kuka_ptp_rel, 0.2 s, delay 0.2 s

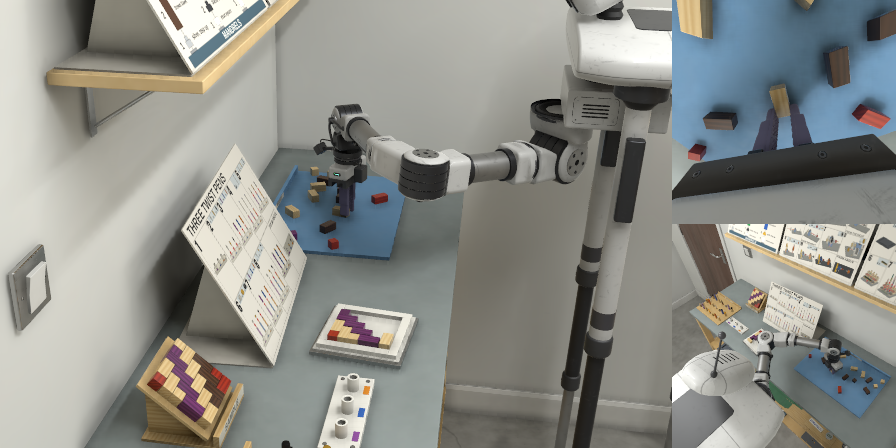R joints -47 94 89 109 85 90 -46, 707 -60 892, -1 1 -100, -28 -96 0, 18. Torso joints 605. Base. Camera 394 1886 1780, 16 -89 -43, -98 -18 1

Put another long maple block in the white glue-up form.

PTP_REL {A1 -0.84, A2 1.39, A3 -1.82, A4 -0.19, A5 -2.03, A6 1.29, A7 -0.70}
GRIP(0.0)
